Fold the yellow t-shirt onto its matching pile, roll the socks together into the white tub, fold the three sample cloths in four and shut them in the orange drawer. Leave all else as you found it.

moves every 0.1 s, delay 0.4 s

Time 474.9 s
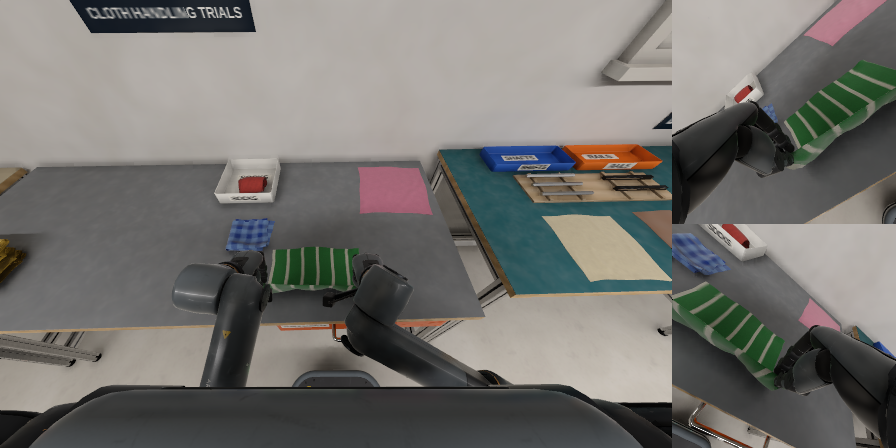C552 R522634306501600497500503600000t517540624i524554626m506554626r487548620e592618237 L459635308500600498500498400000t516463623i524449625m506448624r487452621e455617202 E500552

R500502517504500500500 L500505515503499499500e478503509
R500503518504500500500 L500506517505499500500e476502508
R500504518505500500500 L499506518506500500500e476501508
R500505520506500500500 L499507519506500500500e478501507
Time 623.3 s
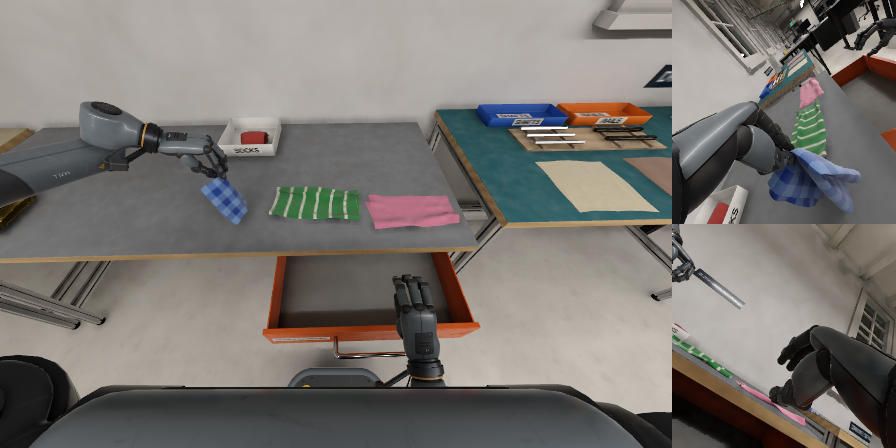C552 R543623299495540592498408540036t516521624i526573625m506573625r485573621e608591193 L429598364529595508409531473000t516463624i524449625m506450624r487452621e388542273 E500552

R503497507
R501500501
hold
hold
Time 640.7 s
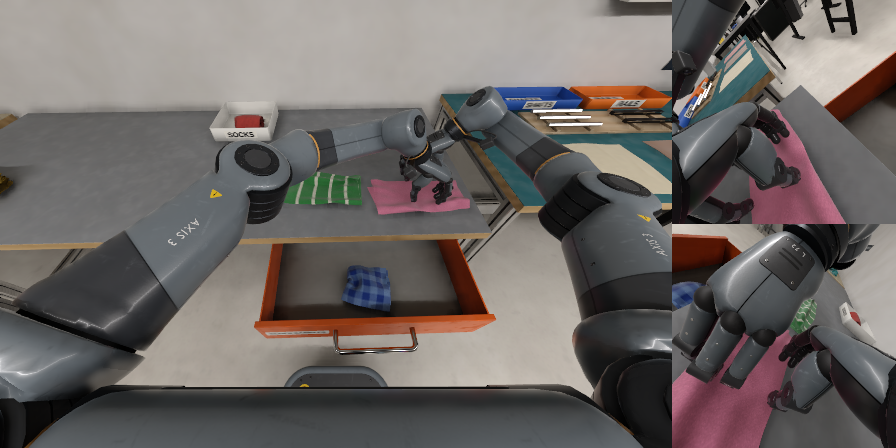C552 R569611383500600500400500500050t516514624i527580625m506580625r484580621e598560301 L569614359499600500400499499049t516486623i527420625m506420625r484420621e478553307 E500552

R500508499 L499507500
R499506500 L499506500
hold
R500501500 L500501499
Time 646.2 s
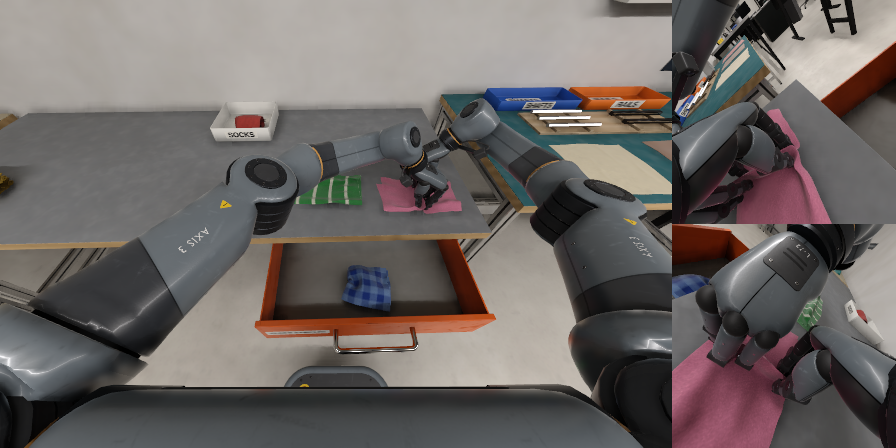C552 R569618383501600500400501499003t517531624i524550624m506550625r487548621e597563302 L569620359501600500400501500002t514466625i524447626m506447625r487451622e480557307 E500552

hold
hold
hold
L500504500
hold
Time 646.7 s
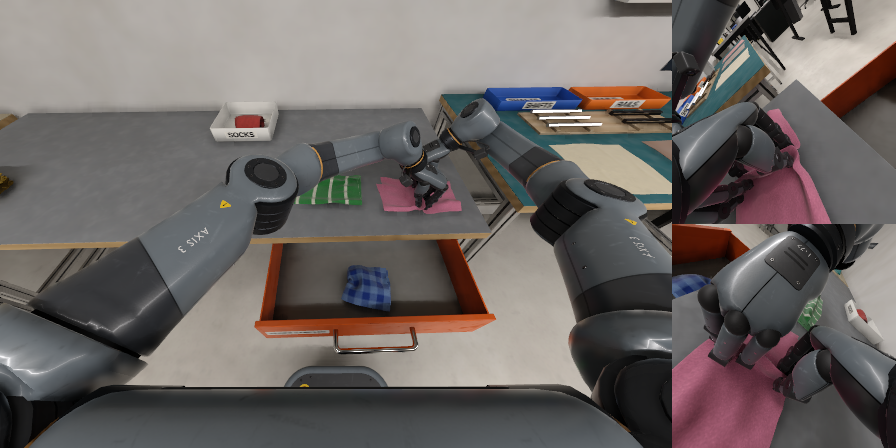C552 R569618383501600500400501499001t517533624i524551625m506552624r487548621e597563302 L569620359501600500400501500001t514465625i524447626m506447625r487451622e480557306 E500552

hold
R501504500
L499505500
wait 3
L500504500
hold
hold
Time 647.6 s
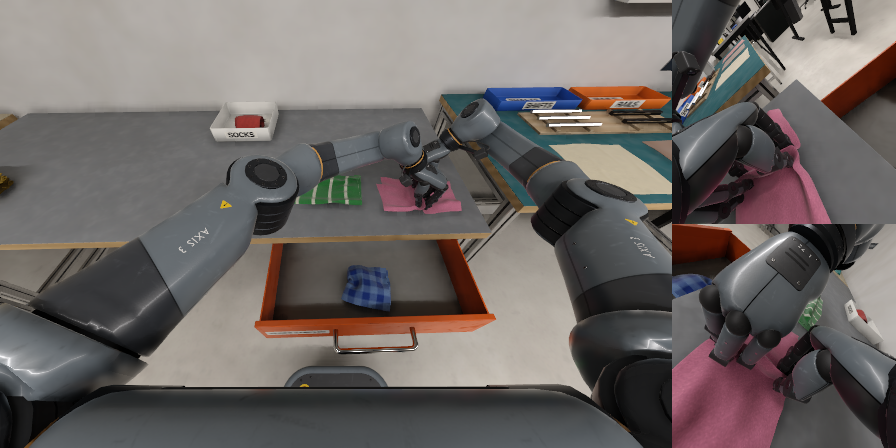C552 R569618383501600501400501499001t517534624i524551625m506552624r487548621e597563302 L569620359501600500400501500001t514465625i524447626m506447625r487451622e480557306 E500552

L499505500
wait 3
L500504500
hold
hold
R501501501 L499502500
R501495501e498494501 L499496500e498493501
R500486501e499485500 L500487500e499485500
R499477500e500479500 L500478499e499479501
R500474499e501477500 L500474498e498477501
R500477499e500479500 L499477499e499478501
R500479500e499479500 L500480500e500479500
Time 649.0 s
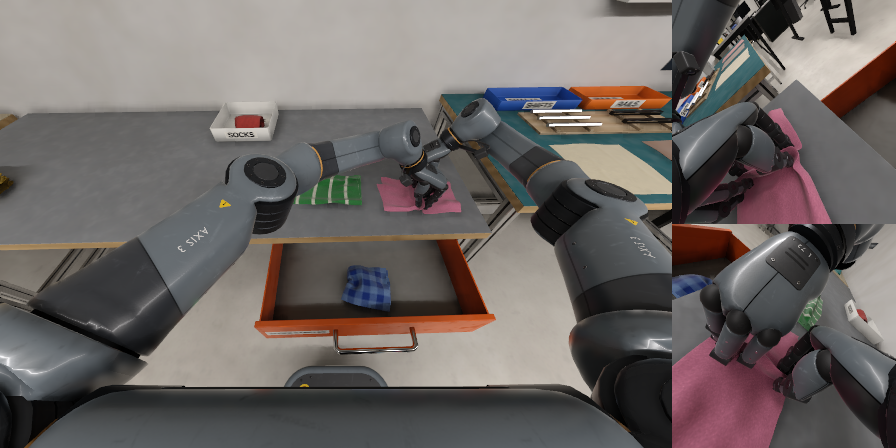C552 R569618383501600500400501499001t517534624i524551625m506552625r487548621e597563301 L569620359500600500400500500001t514465625i524448625m506447625r487451622e480557306 E500552

R500480500e499478500 L500480500e500479500
R500481500e499478501 L500481500e500479500
R500485500e498482501 L500486499e501483499
Re498491501 L500493499e501492499
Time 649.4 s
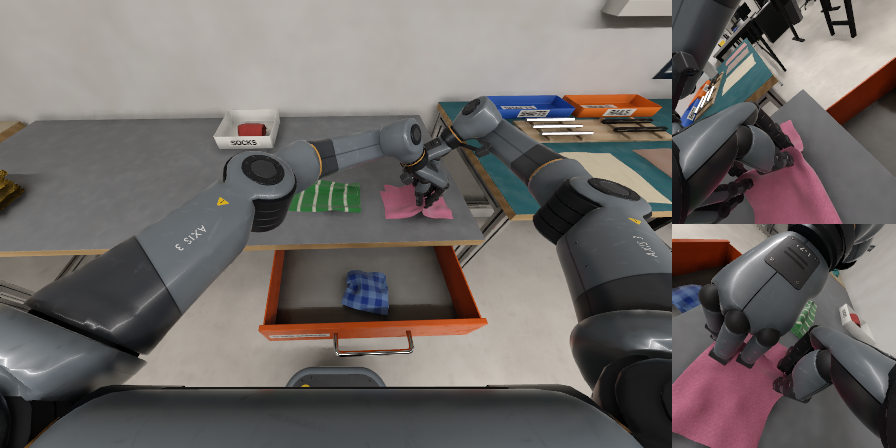C552 R569617383501600500400501499001t517534624i524551625m506552625r487548621e597563301 L569619359500600500400500500000t514464625i524448625m506447625r487450622e479556307 E500552

hold
hold
hold
hold
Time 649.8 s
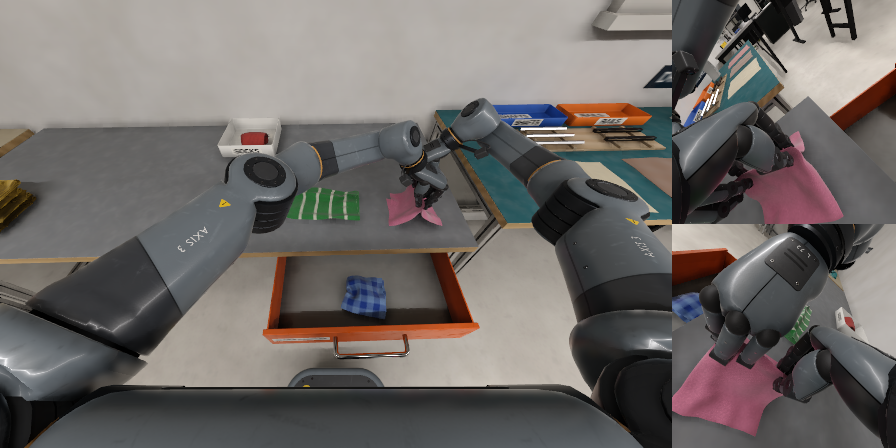C552 R569618383501600500400501499001t517534624i524551625m506552625r487548621e597563301 L569620359500600500400500500000t514464625i524448625m506447625r487450622e480557306 E500552

hold
R500493499 L500493499
R501486498 L501487498
R501480497 L502482496
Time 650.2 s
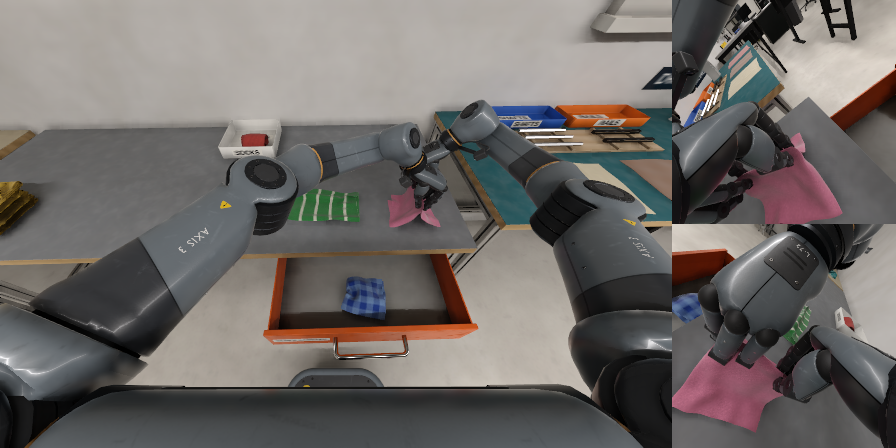C552 R569619382501600500400501499001t517534624i524551625m506552625r487548621e597563301 L569621358500600500400500500000t514464625i524448625m506447625r487450622e480558306 E500552

R501477496500500501500 L502479495
R502476496 L501477496
R502478497 L501478496
R501481497 L501482496500500500500
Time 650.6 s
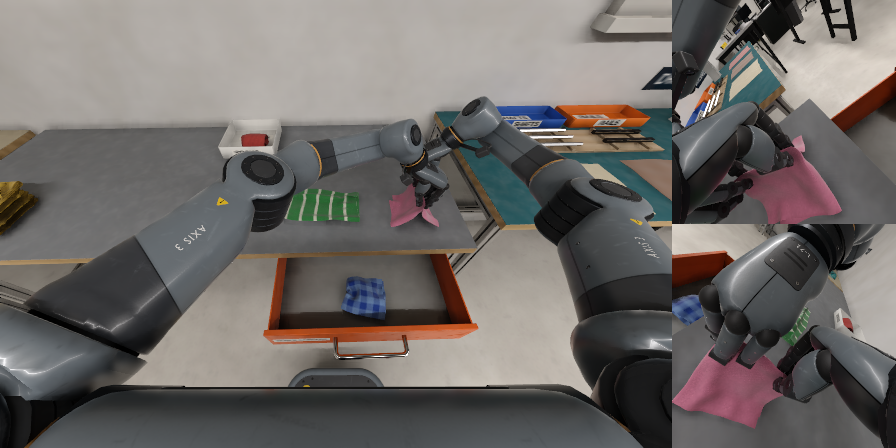C552 R569616382501600500400501499001t517534624i524551625m506552625r487548621e598562301 L569618358500600500400500500000t514464625i524448625m506447625r487450622e479556307 E500552

R501484498 L501485497
R501490499 L501491498
hold
hold
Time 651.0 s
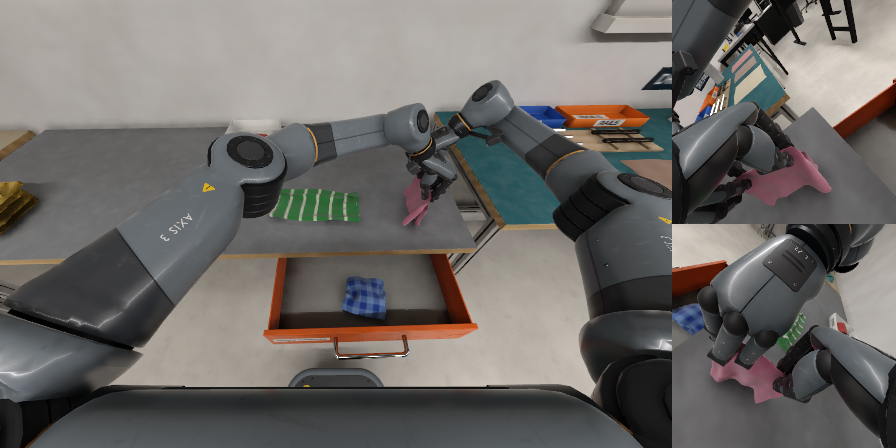C552 R570606381500600500400500499001t517534624i524551625m506552625r487548621e602558299 L570609357500600500400500500000t514464625i524448625m506447625r487450622e477549308 E500552

hold
hold
hold
hold
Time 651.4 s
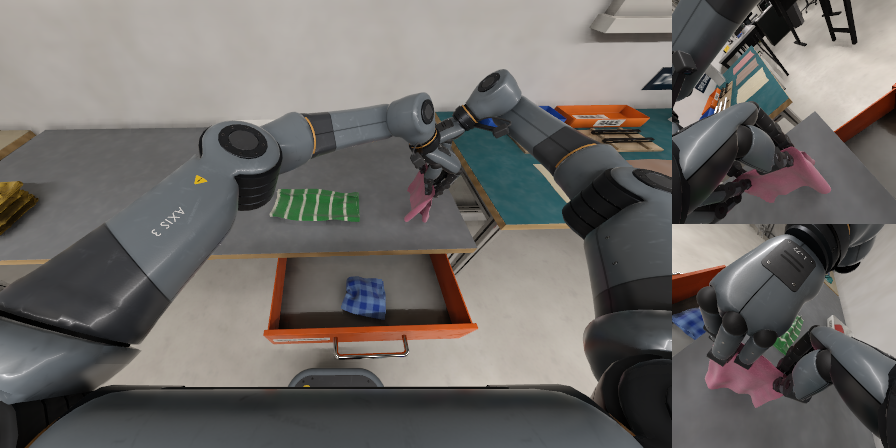C552 R570602380500600500400500499001t517534624i524551625m506552625r487548621e603556299 L570605356500600500400500500000t514464625i524448625m506447625r487450622e476547308 E500552

hold
hold
Ri499490496
hold
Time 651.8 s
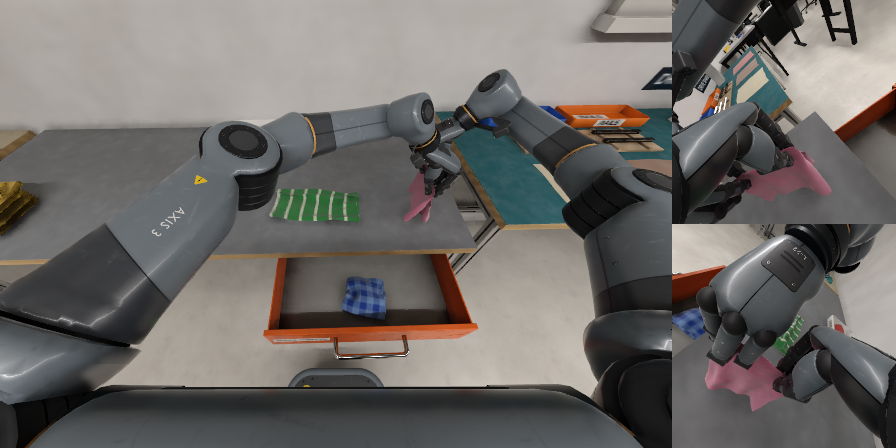C552 R570602380500600500400500499001t517534624i524551625m506552625r487548621e603556299 L570605356500600500400500500000t514464625i524448625m506447625r487450622e476547308 E500552

hold
hold
hold
hold
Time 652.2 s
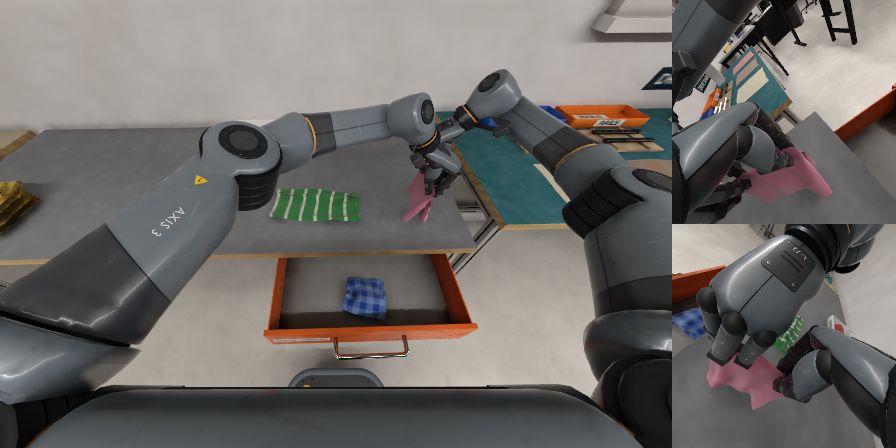C552 R570602380500600500400500499001t517534624i524551625m506552625r487548621e603556299 L570605356500600500400500500000t514464625i524448625m506447625r487450622e476547308 E500552

hold
hold
hold
hold
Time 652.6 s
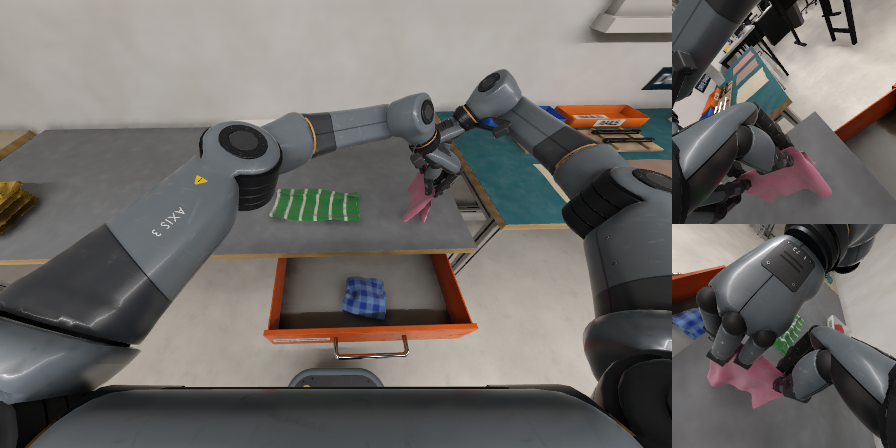C552 R570602380500600500400500499001t517534624i524551625m506552625r487548621e603556299 L570605356500600500400500500000t514464625i524448625m506447625r487450622e476547308 E500552

hold
hold
hold
hold
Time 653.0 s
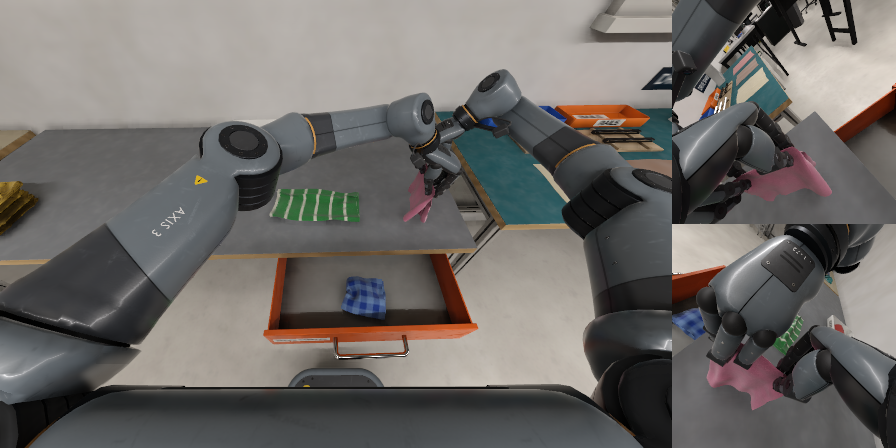C552 R570602380500600500400500499001t517534624i524551625m506552625r487548621e603556299 L570605356500600500400500500000t514464625i524448625m506447625r487450622e476547308 E500552

hold
hold
hold
hold
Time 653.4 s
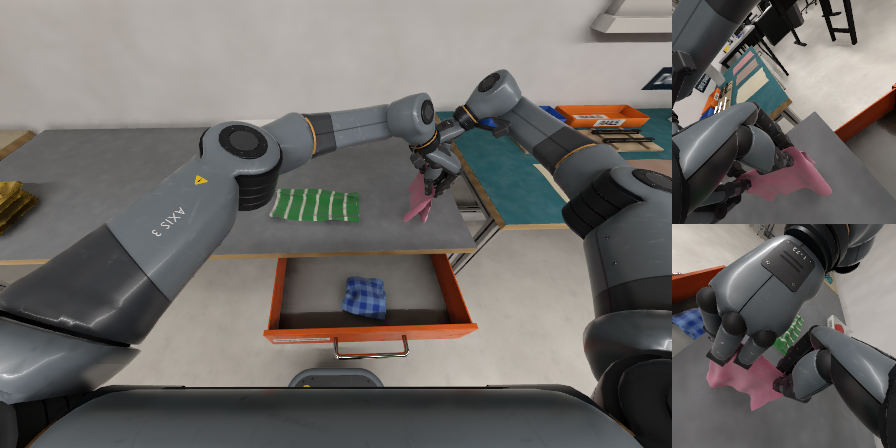C552 R570602380500600500400500499001t517534624i524551625m506552625r487548621e603556299 L570605356500600500400500500000t514464625i524448625m506447625r487450622e476547308 E500552

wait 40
Lt504479493
hold
hold
hold
hold
hold
hold
R498499491 L498499491
R497498481 L497498481
R496497476 L496497475
R495497473 L495496473
R493498472 L493497472
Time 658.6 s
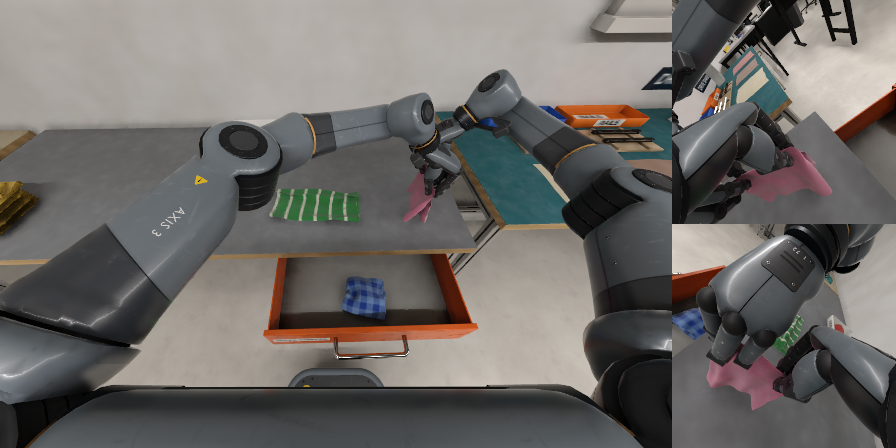C552 R570602380500600500400500499001t517534624i524551625m506552625r487548621e603556299 L570605356500600500400500500000t514464625i524448625m506447625r487450622e476547308 E500552

R491498471499501500500 L490498471
R489499471 L489498470
R487498470 L488498470
R486499470 L486499470
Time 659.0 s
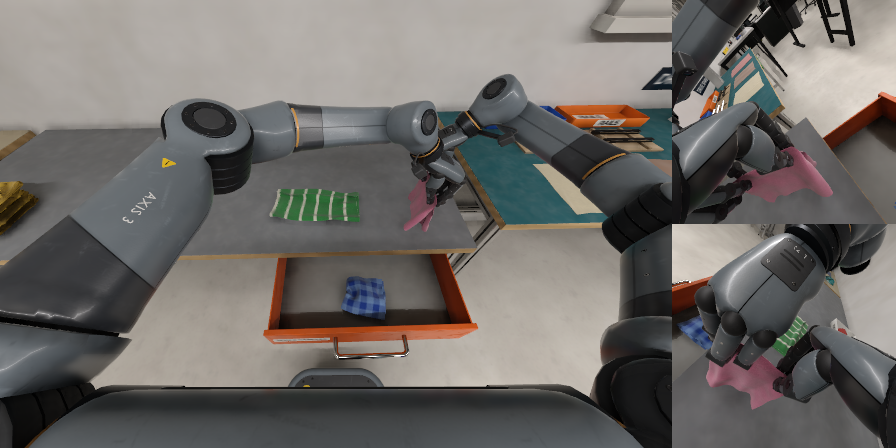C552 R568601369500600501400500499001t517534624i524551625m506552625r487548621e612556291 L568604345500600501400500500000t514464625i524448625m506447625r487450622e468541311 E500552

R484500471 L484500471
R480500472 L480501472
R477500473 L477501472
R472501473 L472502472
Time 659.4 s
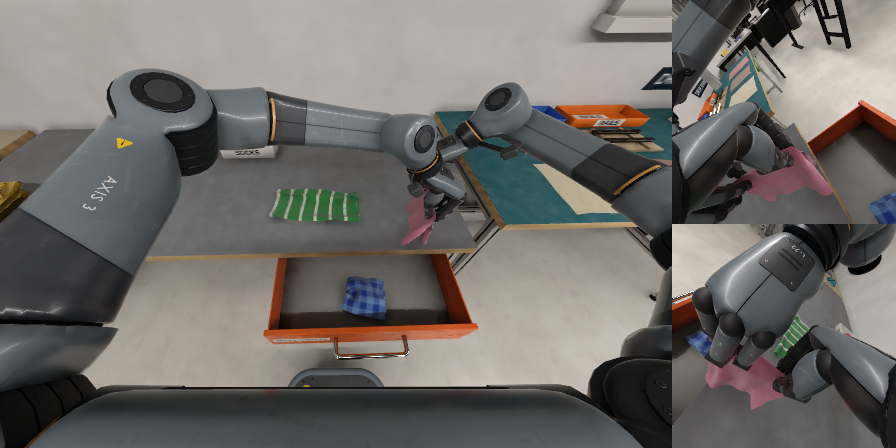C552 R563601357500600500400500500001t517534624i524551625m506552625r487548621e620555282 L564603333500600501400500499000t514464625i524448625m506447625r487450622e459534311 E500552

R468502472 L468502472
R465502473 L464502473
R462503475 L463502475
R460503478 L461504477
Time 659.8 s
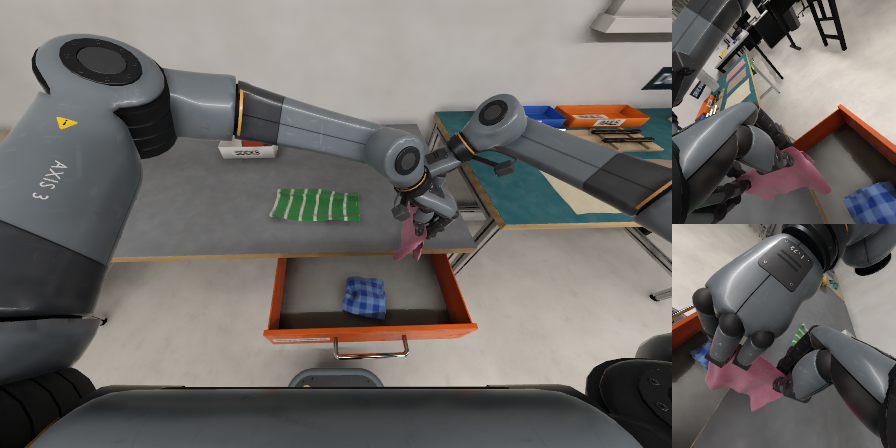C552 R554601345500600500400500500001t517534624i524551625m506552625r487548621e624553276 L554604321500600501400500499000t514464625i524448625m506447625r487450622e450527310 E500552

R459503480 L460505480
R460504482 L461505483
R460504485 L461505485
R460505487 L461506487
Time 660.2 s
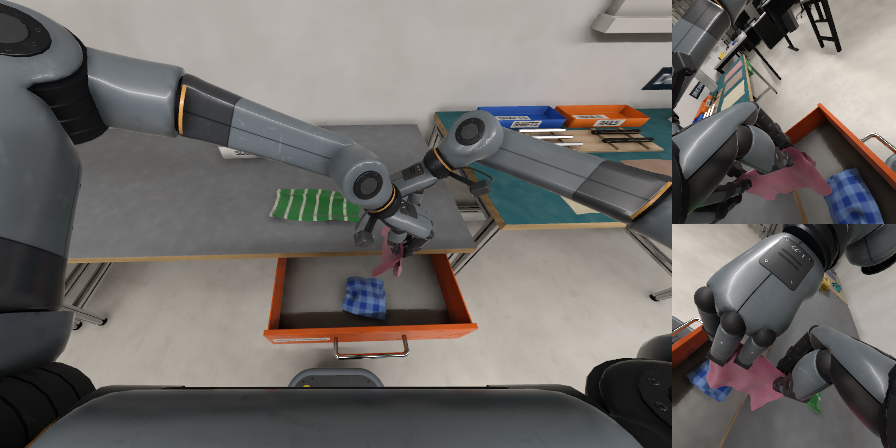C552 R539602333500600500400500500001t517534624i524551625m506552625r487548621e625553275 L539604310501600501400501499000t514464625i524448625m506447625r487450622e437520306 E500552

R460507487 L460508488
R459509489 L460510489
R459510490 L460511491500500501500
R461511491 L461512492
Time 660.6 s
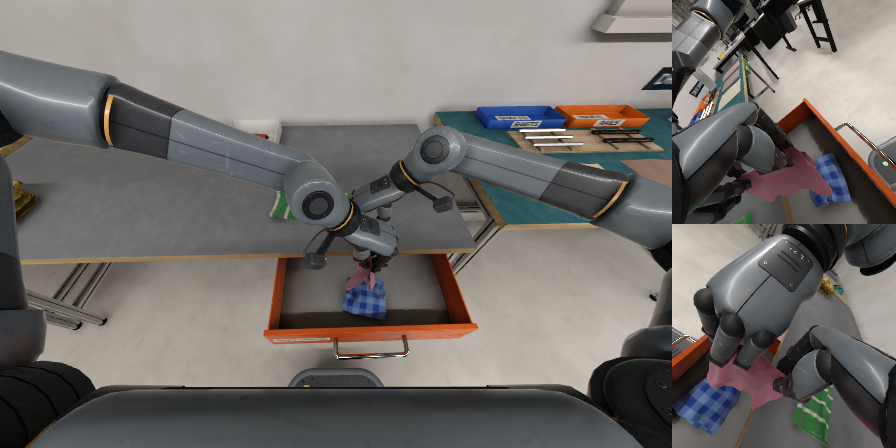C552 R522604326500600500400500500001t517534624i524551625m506552625r487548621e620555282 L522606302501600500400501499000t514464625i524448625m506447625r487450622e422518299 E500552

R463512492 L462513493
R465514494 L465514495
R468514495 L467515496
R471514496 L470515497
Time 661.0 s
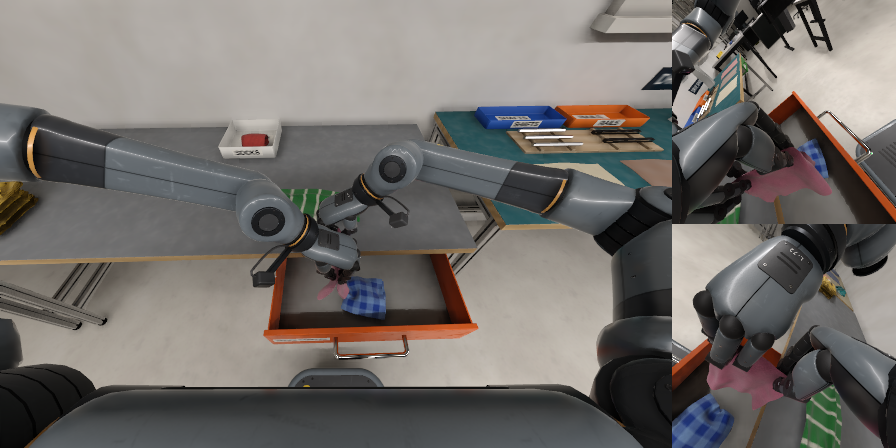C552 R505608321500600499400500500001t517534624i524551625m506552625r487548621e611558292 L505611297500600500400500499000t514464625i524448625m506447625r487450622e406521289 E500552

R473515497 L473516498
R476517498 L476518499
R479519498 L478520499
R481520498 L480520500
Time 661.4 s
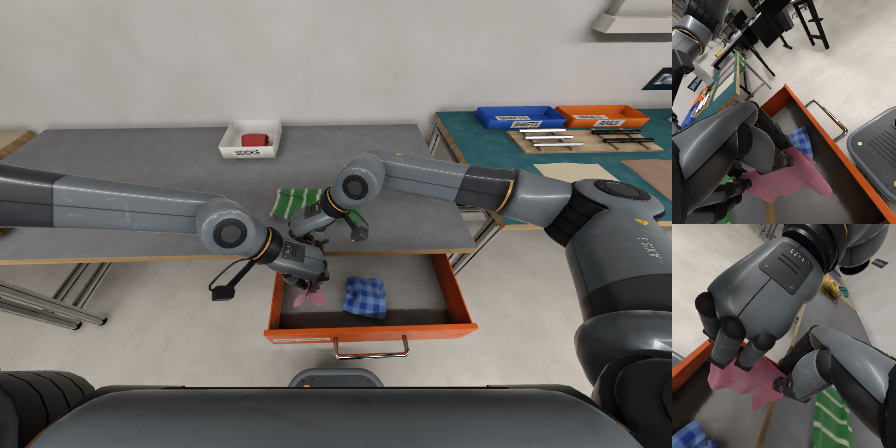C552 R490614319500600499400500500001t517534624i524551625m506552625r487548621e600562300 L490617295501600500400501499000t514464625i524448625m506447625r487451622e393527276 E500552

R483520498 L482519500
R485518499 L485518500501500501500
R488516499 L487516500
R493509500 L492509500
